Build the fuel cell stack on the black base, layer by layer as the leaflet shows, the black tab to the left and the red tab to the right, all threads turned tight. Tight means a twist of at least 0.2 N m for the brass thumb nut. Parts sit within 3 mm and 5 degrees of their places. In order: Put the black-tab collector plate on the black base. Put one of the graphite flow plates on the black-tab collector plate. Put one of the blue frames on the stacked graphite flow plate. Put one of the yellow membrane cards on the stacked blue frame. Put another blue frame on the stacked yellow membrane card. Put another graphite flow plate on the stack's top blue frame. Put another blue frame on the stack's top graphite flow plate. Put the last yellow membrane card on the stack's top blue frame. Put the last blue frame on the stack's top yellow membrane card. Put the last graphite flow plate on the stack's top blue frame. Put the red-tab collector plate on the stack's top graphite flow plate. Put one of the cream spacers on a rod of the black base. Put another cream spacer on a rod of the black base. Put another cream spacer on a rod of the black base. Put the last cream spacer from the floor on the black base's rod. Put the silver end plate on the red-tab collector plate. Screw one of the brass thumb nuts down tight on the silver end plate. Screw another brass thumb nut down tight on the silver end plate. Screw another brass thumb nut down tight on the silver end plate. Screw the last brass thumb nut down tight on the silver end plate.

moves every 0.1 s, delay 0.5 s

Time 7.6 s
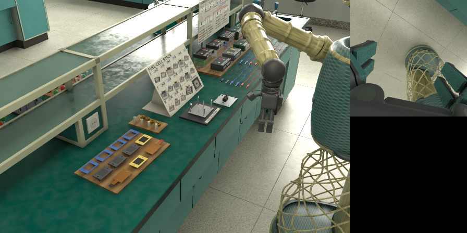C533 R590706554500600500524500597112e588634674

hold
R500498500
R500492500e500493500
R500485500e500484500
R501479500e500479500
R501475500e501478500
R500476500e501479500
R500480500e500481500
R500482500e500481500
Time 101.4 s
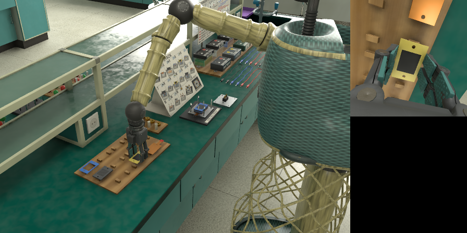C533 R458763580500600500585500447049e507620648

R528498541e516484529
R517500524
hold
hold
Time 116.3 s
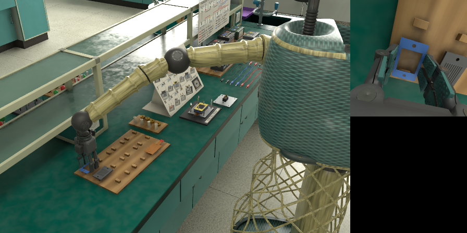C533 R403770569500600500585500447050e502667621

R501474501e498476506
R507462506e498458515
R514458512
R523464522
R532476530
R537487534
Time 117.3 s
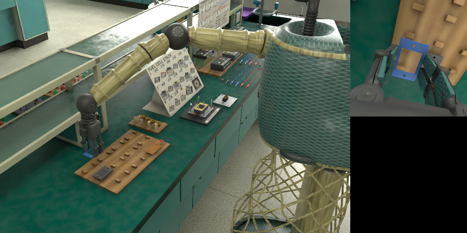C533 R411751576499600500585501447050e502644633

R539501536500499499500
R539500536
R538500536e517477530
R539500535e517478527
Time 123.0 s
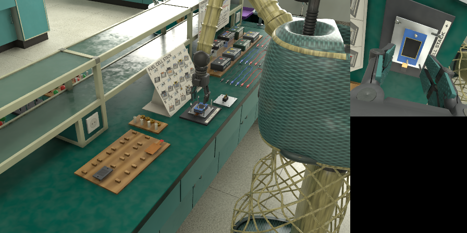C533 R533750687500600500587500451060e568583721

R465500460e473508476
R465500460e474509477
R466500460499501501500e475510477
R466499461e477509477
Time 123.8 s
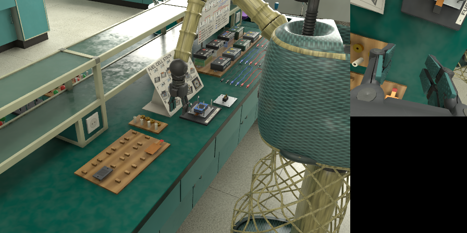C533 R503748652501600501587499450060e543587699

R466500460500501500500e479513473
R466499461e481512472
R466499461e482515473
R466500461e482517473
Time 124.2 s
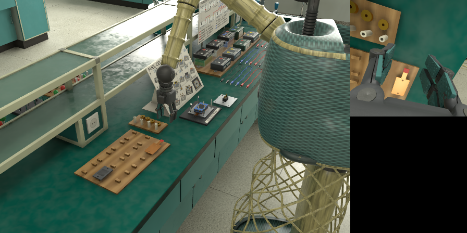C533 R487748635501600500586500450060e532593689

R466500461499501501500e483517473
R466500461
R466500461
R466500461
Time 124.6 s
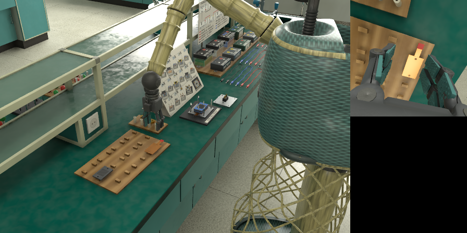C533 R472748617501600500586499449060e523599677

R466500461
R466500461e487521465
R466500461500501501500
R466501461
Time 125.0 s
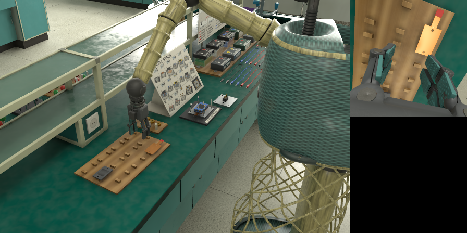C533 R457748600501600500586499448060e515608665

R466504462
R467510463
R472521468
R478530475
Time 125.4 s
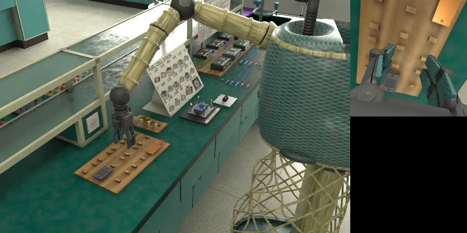C533 R441748582501600500585499448060e508618651

R488531487e497530478
R496525497
R499514502
hold
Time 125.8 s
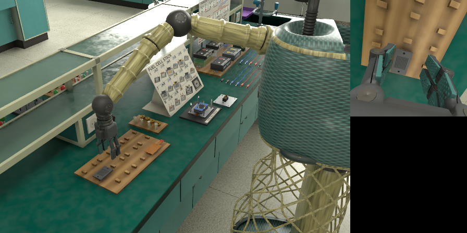C533 R427750565501600500585499447060e503633635

hold
hold
R500506501500501501500
R500513501
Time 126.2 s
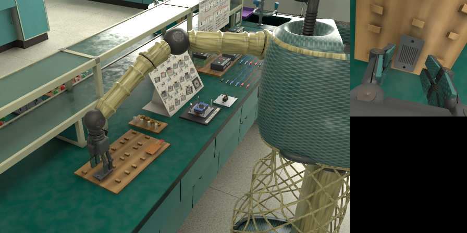C533 R420763558501600500585499447060e502647625

R501515500
R500512500
R500507500
R500503500
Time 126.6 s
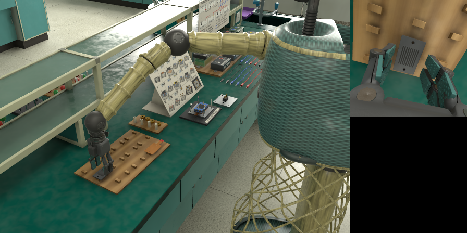C533 R420764558500600500585500447060e501647625

hold
hold
R500499500500500500485
hold
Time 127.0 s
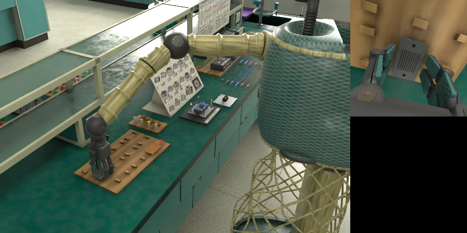C533 R420770558500600500585500447060e501651625

hold
hold
hold
hold
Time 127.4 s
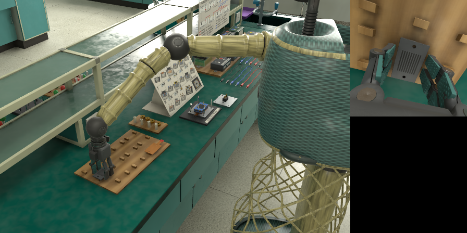C533 R420771558500600500585500447060e501652625

R501487500
R502473501
R506460508
R514458515e505456521
R523465526e506454529
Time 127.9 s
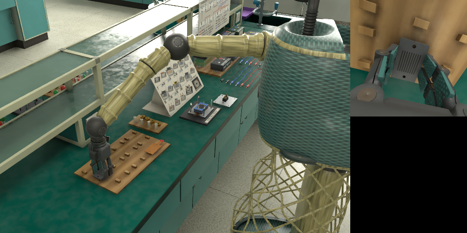C533 R420770558500600500585500447049e501652625

R531477534e509457537
R534488539500499499500e510464539
R535495541e510472538
R536499541e512474536
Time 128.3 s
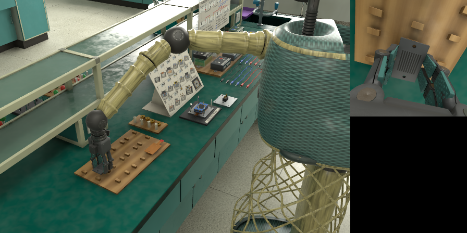C533 R422760560499600500585501447049e502643628

R536500540e513476534
R536500541e513478532
R536500541e515478533
R536500541500499499500e516480532
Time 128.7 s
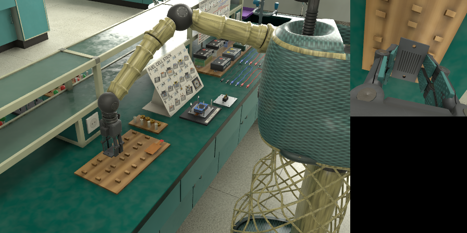C533 R434749573499600500585501447049e506623643

R537501541e516482530
R536500541e517482529
R536500540e518483528
R536500540e519484527
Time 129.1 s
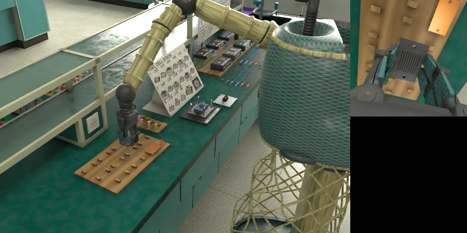C533 R449749591499600500585501448049e512611658

R536500541501499499500e520485527
R535500541e520486527
R535500541e521486526
R535500540e522486525
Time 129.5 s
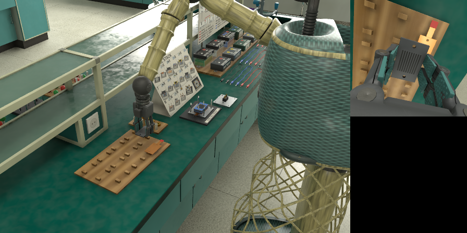C533 R465749610499600500586501448049e519602672

R536500540e522488525
R536500540500499499500e523488525
R536500540
R535500540
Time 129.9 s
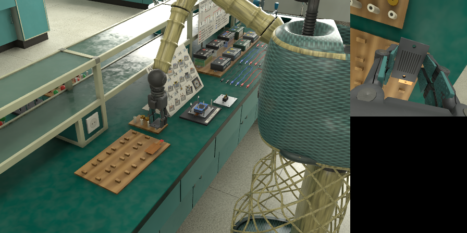C533 R481749628499600500586500449049e528595684

R535500540
R536500540
R536500540e528491521
R535500540501499499500
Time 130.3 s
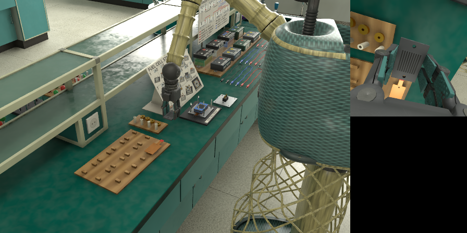C533 R497749646500600499586500450049e539589696

R535500540
R535501540
R533503538
R524508528
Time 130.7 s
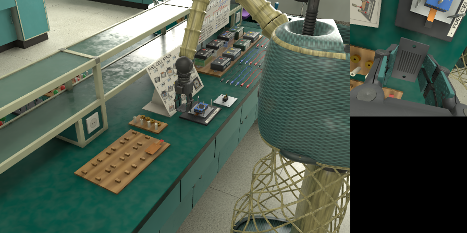C533 R513749664500600499587500450049e551585708

R514512517
R506509507
R501503501
hold
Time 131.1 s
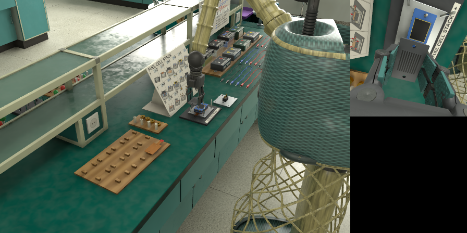C533 R529749682500600499587499451049e566583719

hold
R499504499
R499508499
R499510499
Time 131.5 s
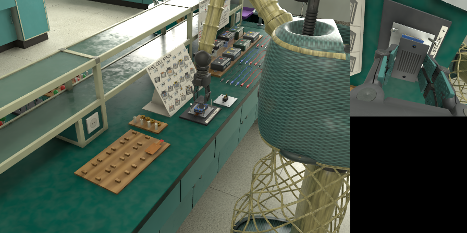C533 R536753691501600500587499451049e570585724

R500510499500499501500
R500509500
R500508500
R500510500
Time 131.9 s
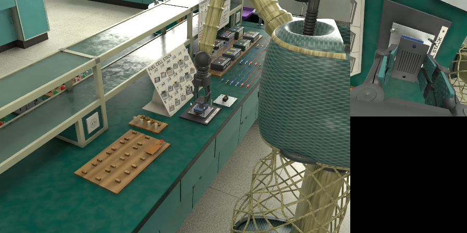C533 R536754691501600500587499450049e569585724

R500510500
R500507500
R500503499500500500511
R500500499
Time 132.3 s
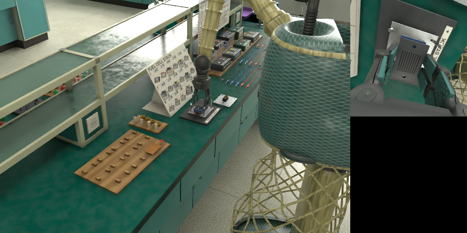C533 R536758691500600500587500451049e566589725

hold
hold
hold
hold
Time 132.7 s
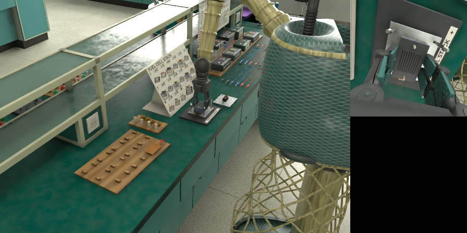C533 R536762691500600500587500451049e564593727

R500487500
R499474498
R494468488
R486470478500501500500
R477481468
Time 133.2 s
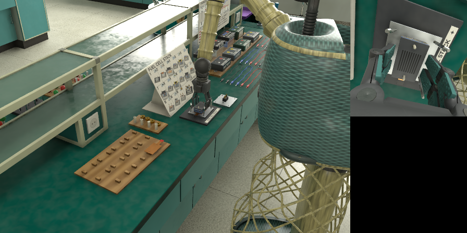C533 R536762691500600500587500451061e564593727

R471493460500501499500
R469500457e465503471
R469500457
R469499457500501501500
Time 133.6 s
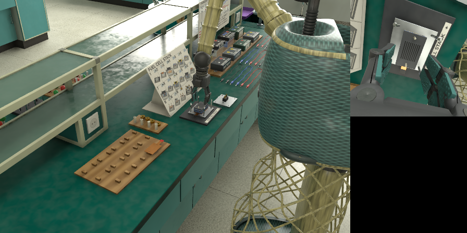C533 R534752687500600500587500451061e567584722

R470500457
R469500457
R468500457499501500500e475508475
R469500457
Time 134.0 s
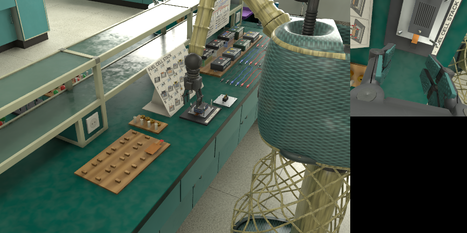C533 R521749670501600500587499450061e557582711

R470499457499501501500
R470499458
R469500458
R469501458500501501500e478511472
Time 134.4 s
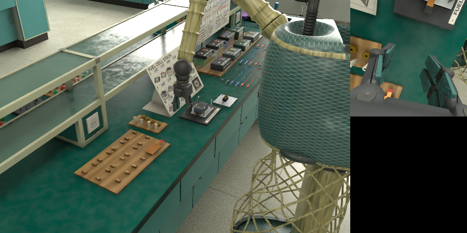C533 R508748651501600501586500449061e544584698

R469501457e479511470
R469503457e479515471
R471509459499501500500e479519472
R475520465e478524472
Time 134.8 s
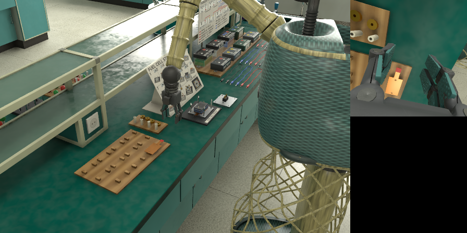C533 R494748632500600500585500448061e534589687

R480530473
R489530485
R497524496
R500514501
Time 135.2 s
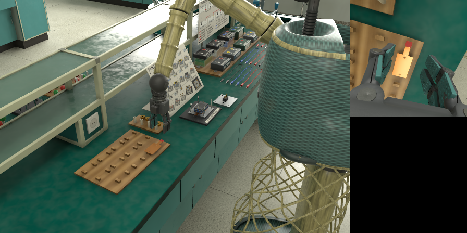C533 R480750613500600501585500447061e524595674

hold
hold
hold
R500506500
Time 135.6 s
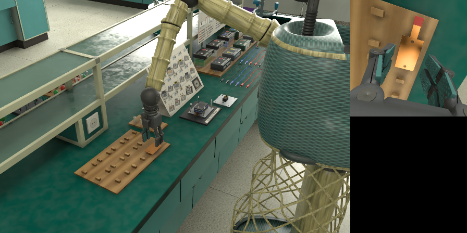C533 R473761603501600500584499446061e515607664

R500513500500499501500
R500514499
R500511499
R500507499
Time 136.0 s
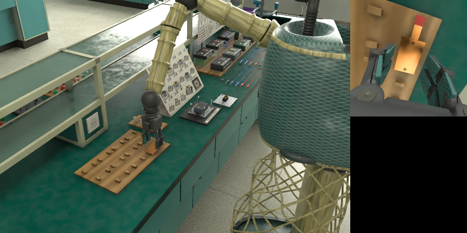C533 R473764604500600500584500446061e514609663

R500503500500500500500
hold
hold
R501500499500500500485
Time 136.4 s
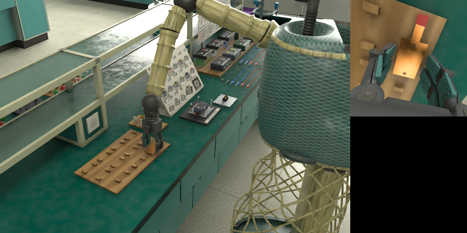C533 R473769603500600500585500447061e512612662

hold
R500500500
hold
hold
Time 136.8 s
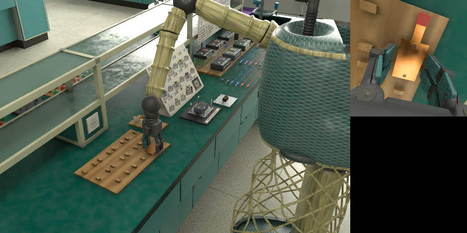C533 R473770604500600500585500447061e512613661

R500500500500500500495
hold
hold
R500488500
R501475501e509481506
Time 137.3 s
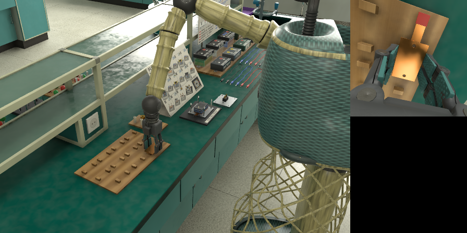C533 R473770603500600500585500447050e512613661

R505463506e515472512
R511459513e519469520
R518465524e522470527
R525477534500499499500e523475530
R528487539
R529493540
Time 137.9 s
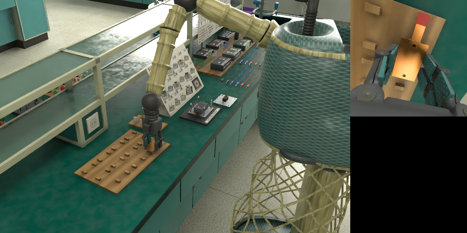C533 R473765604499600500585500447050e513609662

R530498541
R530500541e520488524
R529500541501499499500e520488523
R529500541e520491524
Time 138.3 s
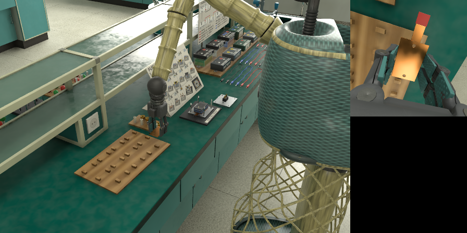C533 R481750614499600500585501448050e523596673

R529499541e522490525
R530500540500499500500e523491525
R530500541e524492525
R530500541
